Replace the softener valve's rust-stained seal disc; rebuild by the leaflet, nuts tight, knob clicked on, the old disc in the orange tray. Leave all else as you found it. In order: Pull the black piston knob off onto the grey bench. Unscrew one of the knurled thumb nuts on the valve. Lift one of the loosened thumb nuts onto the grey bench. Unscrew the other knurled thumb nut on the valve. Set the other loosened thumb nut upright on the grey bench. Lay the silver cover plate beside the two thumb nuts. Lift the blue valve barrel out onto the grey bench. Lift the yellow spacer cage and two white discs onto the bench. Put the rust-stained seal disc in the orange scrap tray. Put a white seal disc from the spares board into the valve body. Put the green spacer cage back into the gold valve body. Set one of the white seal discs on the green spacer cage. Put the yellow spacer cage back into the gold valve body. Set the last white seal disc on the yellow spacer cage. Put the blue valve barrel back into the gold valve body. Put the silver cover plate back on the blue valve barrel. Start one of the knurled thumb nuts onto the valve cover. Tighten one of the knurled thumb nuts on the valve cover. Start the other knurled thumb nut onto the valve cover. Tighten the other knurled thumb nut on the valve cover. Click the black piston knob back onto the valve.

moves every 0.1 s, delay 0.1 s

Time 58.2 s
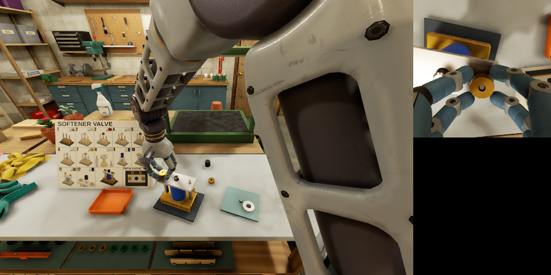C533 R460600347500600500405500530019t518483647i518517647m482517646r482482647e512487286

R500500500500558500500
R500500500500558500500
R500500500499558500500
R500500500499558501500
R500500500500558501500
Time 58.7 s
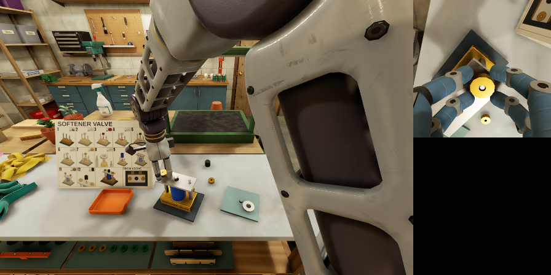C533 R460600347500600500479500598019t518483647i518517647m482517646r482482647e511487287

R500500500500558500500
R500500500500558500500
R500500500500558500500
R500500500500558500500
R500500500500559500500
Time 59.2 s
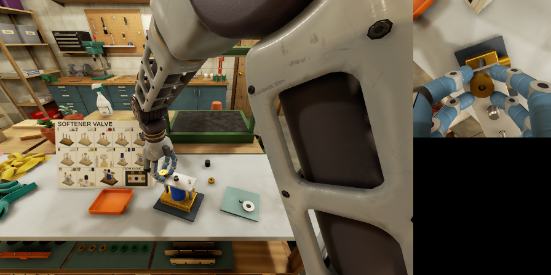C533 R460600347500600500575500567018t518483647i518517647m482517646r482482647e511487286

R500500500500559501500
R500500500500558501500
R500500500499558500500
R500500500499558500500
R500500500500554500500
